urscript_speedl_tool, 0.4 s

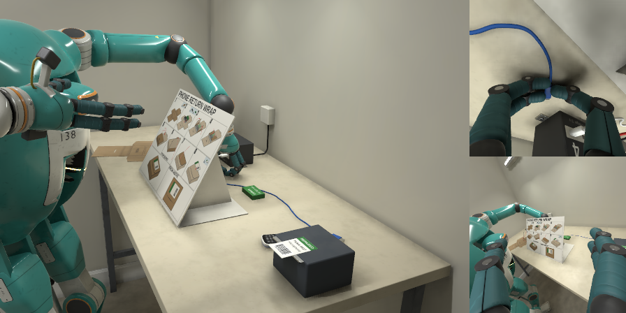R -221 136 672, 40 9 91, 87 27 -41, 126, tips 0 -75 146, 12 74 147, -12 74 147. L -16 494 1272, 8 98 17, -87 -2 49, 2, tips 0 12 130, 12 -4 131, -12 -10 131. Base. Camera 497, 0 32 95, 100 -1 0

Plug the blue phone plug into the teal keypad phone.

speedl(in_tool([0.000, 0.000, 0.000, 0.00, 0.00, 0.00]), a=5) # right
rq_move(0) # right
set_thumb([0.000, 0.000, 0.000]) # right
set_index([0.000, 0.000, 0.000]) # right
set_middle([0.000, 0.000, 0.000]) # right
speedl(in_tool([-0.003, 0.000, -0.016, 0.00, 0.00, 0.00]), a=5) # left
rq_move(255) # left
set_thumb([0.000, -0.006, -0.003]) # left
set_index([0.000, 0.006, -0.004]) # left
set_middle([0.000, 0.005, -0.003]) # left
set_base([0.000, 0.000, 0.000])
